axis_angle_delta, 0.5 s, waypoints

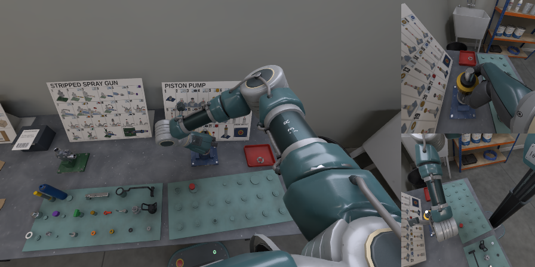R 510 -141 149, 42 -23 -88, -49 -87 -1, 37, tips 14 21 124, 24 73 125, 6 74 125, -10 40 60, -21 39 55. Base. Head -15 55. Camera 124 -22 781, 55 -15 -82, -26 -97 0

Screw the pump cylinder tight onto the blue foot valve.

position: 0.3 0.1 -0.1; rotation: -0.01 0.00 -1.00 64.8; gripper: 2.2; thumb: 0.5 4.2 -1.8; index: -0.3 -2.3 -0.7; middle: -0.1 -2.4 -0.9; ring: 0.0 0.0 -0.2; little: 0.0 0.1 -0.2
base: 0.0 0.0 0.0
head: 0.1 0.0
